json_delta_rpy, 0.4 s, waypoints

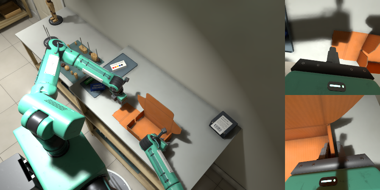R 549 -80 30, 64 -6 -77, 12 -98 17, 28. L 482 291 77, 5 0 -100, 11 -99 0, 0. Base. Camera 88 -427 1380, 35 43 -83, 79 -62 0

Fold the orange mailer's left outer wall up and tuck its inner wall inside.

{"right": {"position": {"x": 1.3, "y": -1.1, "z": -7.2}, "rotation": {"roll": -0.4, "pitch": -1.0, "yaw": -0.3}}, "left": {"position": {"x": -1.2, "y": 16.5, "z": -19.9}, "rotation": {"roll": -0.5, "pitch": 2.6, "yaw": 0.0}}, "base": {"forward": -0.1, "left": -0.1, "turn_left": 0.0}}
